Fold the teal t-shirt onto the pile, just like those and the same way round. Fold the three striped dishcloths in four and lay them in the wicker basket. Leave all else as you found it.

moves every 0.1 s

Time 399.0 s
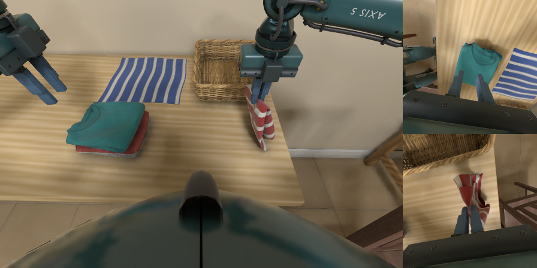C551 R532574339500600500600500497006e597523302 L427561327515599500505499600028e371528273 E500552

R490470510503500500500
R487471511503500500500
R484474512503500500500
R483476513504500500500
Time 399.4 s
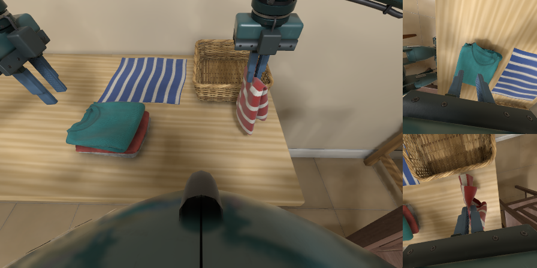C551 R527562344500600505600500497006e592517304 L427561327515599500505499600028e371528273 E500552

R481479514504500500500e480485506
R479482514504500500500
R477485514504500500500
R478488513504500500500
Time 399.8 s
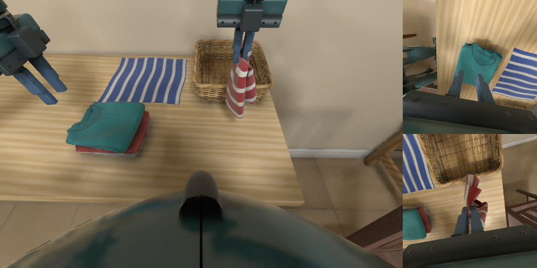C551 R518554349500599510600500497006e582512307 L427561327515599500505499600028e371528273 E500552

R482492510503500500500
R487495507502500500500
R493498504
hold
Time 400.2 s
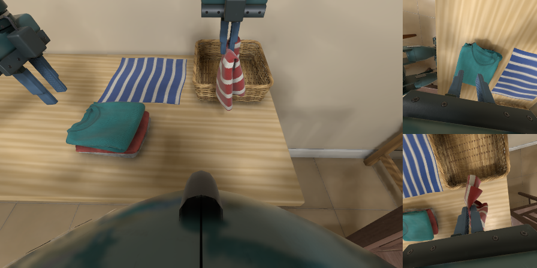C551 R512551353501599513600500497006e576510309 L427561327515599500505499600028e371528273 E500552

hold
hold
hold
hold
